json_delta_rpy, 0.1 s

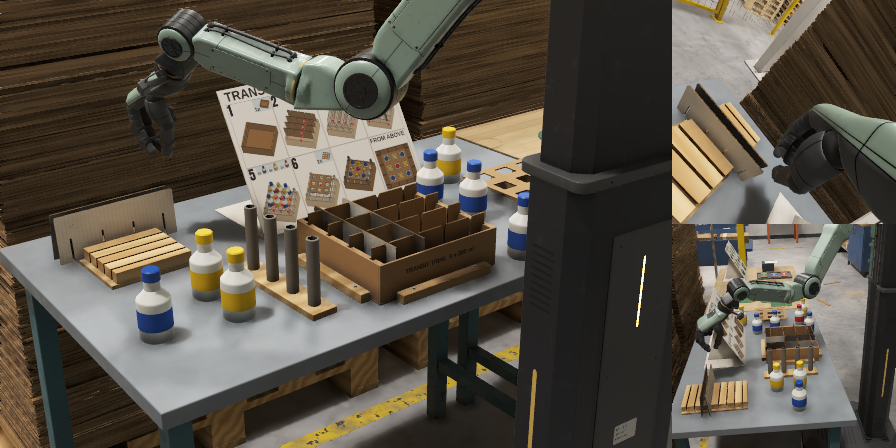R 673 349 191, 5 -18 -98, 96 28 0, 11, tips 19 41 148, 31 71 149, 8 72 150, -13 48 80. Base. Camera -997 991 780, 78 -48 -39, -53 -85 -2

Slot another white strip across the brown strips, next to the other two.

{"arm": {"position": {"x": 8.0, "y": 8.4, "z": -6.3}, "rotation": {"roll": -0.2, "pitch": 0.1, "yaw": -2.2}}}
